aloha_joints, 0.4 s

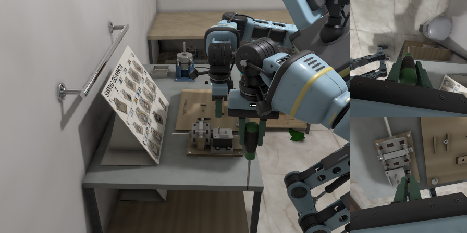R joints 135 10 -91 91 -80 91 85, 486 18 121, 0 -1 -100, -6 -100 1, 8. L joints 157 66 -97 110 111 -107 126, 441 349 236, -1 0 -100, 98 -19 -1, 31. Torso joints 288. Base. Camera 596 1053 721, 3 -86 -51, -100 -2 -3
[2.745, 1.145, -1.701, 1.929, 1.943, -1.864, 2.197, 0.29, 2.349, 0.173, -1.587, 1.594, -1.395, 1.589, 1.478, 0.07, 0.288, 0.000, 0.000, 0.000]

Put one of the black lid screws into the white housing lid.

[2.746, 1.145, -1.700, 1.928, 1.944, -1.864, 2.198, 0.00, 2.322, -0.020, -1.597, 1.346, -1.421, 1.577, 1.421, 0.00, 0.288, 0.000, 0.000, 0.000]
